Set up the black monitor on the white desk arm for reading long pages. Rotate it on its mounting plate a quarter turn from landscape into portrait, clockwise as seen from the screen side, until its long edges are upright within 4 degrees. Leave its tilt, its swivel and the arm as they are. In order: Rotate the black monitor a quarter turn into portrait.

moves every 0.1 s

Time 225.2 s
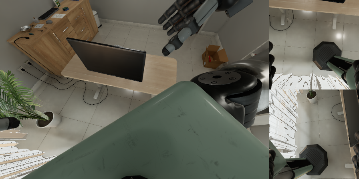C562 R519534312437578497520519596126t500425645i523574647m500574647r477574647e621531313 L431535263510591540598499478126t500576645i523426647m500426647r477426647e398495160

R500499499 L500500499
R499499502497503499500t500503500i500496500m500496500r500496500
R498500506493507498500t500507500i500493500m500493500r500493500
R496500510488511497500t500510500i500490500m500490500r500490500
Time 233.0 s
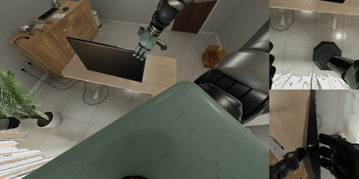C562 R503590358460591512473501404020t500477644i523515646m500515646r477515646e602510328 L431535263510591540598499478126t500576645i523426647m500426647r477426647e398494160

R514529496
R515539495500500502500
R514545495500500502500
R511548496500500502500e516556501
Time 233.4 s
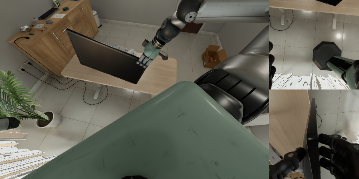C562 R508604356456589512473500404020t500477644i523515646m500515646r477515646e610527328 L431535263510591540598499478126t500576645i523426647m500426647r477426647e398495160

R508548496501500502500e514570499
R504547496501500504500e511585490
R501545496501500506500e508584479
R497545496502499509500e506581466
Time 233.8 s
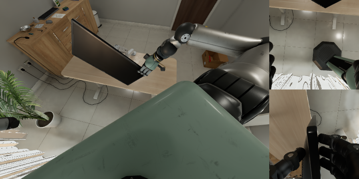C562 R509623356450585514474500404020t500477644i523514646m500515646r477514646e615561323 L431535263510591539598499478126t500576645i523426647m500426647r477426647e398495160

R495546496503500513500e505574451
R493544496504500515500
R493539496504500516500
R491537497505500516500t500515495r500494499
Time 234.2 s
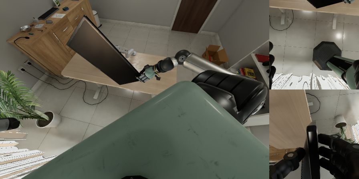C562 R505640356432571518473500404020t500476644i523514646m500514646r477514646e616589301 L431535263510591539598499478126t500576645i523426647m500426647r477426647e398495160

R490535499505501516500
R487534500504501517500
R485532501504500517500
R483531501505500517500
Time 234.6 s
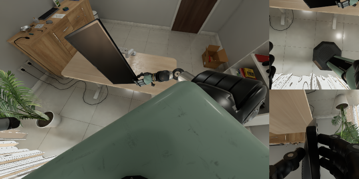C562 R500651358418552523473499404020t500476644i523514646m500514646r477514646e609604287 L431535263510591540598499478126t500576645i523426647m500426647r477426647e398495160

R482530502505500517500
R480529502504500517500
R478528503504500517500
R479525503504500516500
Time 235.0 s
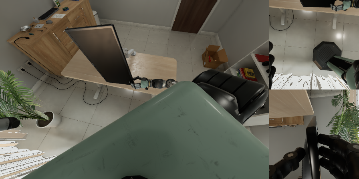C562 R490664360407524526473499404020t500476644i523513646m500514646r477514647e597616284 L431535263510591540598499478126t500576645i523426647m500426647r477426647e398495160

R480521503504501514500
R483517502503501511500
R486513501502500508500
R490510501502500506500i500495499m500494498r500493497
